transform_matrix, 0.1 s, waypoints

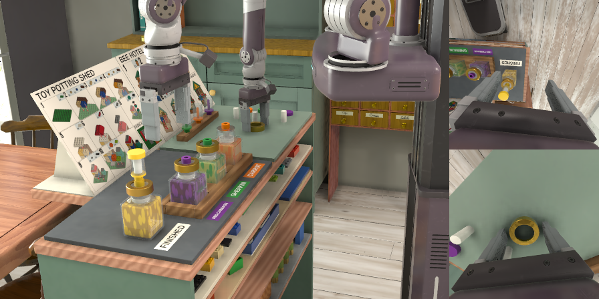R 341 -394 889, -1 0 -100, 60 80 0, 74. L 414 392 1155, 1 0 -100, 34 94 0, 94. Base. Camera 120 1490 1534, 16 -92 -36, -99 -15 -4
right matrix: -0.800 0.600 -0.007 0.341 0.600 0.800 0.002 -0.394 0.007 -0.003 -1.000 0.889; gripper: 0.074
left matrix: -0.941 0.339 0.008 0.414 0.339 0.941 0.001 0.392 -0.007 0.003 -1.000 1.155; gripper: 0.094
base: 0.000 0.000 0.000

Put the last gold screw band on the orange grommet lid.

right matrix: -0.800 0.600 -0.006 0.341 0.600 0.800 0.001 -0.393 0.005 -0.002 -1.000 0.888
left matrix: -0.941 0.339 0.008 0.414 0.339 0.941 -0.001 0.393 -0.008 0.002 -1.000 1.155
